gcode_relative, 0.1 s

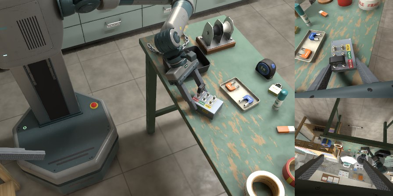R 670 -18 287, 14 88 -46, -99 10 -10, 128. L 446 534 23, 53 31 -79, 50 -87 0, 70. Camera 979 105 905, -56 23 -80, 38 92 0

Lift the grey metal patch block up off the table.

T2 G91 G1 X-0.2 Y0.1 Z1.9 A0.0 B0.0 C0.0 S59.7
